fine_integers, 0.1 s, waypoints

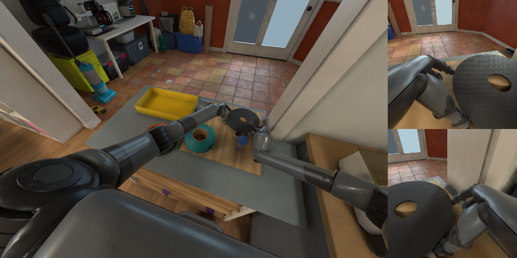R 679 -161 827, 46 34 -82, 66 -75 6, 59, tips 17 -5 124, 28 97 125, 6 44 75, -13 40 67. L 759 13 828, 5 -60 -80, -100 -2 -5, 64, tips 17 8 123, 29 -101 125, 6 -44 75, -13 -40 66. Base. Camera 122 25 1438, 59 20 -78, 32 -95 0
67884,-16090,82672,-26683,-10273,-8577,5857,1688,-480,12375,2814,9677,12522,560,4378,7479,-1312,4036,6650,75880,1310,82752,18692,-18694,6778,6440,1665,831,12328,2857,-10120,12477,560,-4397,7470,-1312,-4035,6645,0,0,0

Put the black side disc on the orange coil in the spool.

68293,-15374,82633,-26684,-10269,-8581,5850,1625,-465,12329,2805,9687,12521,560,4379,7490,-1319,4034,6720,75430,692,82775,18705,-18672,6650,6425,1652,826,12329,2873,-10083,12459,560,-4396,7427,-1316,-4033,6655,-1,2,0
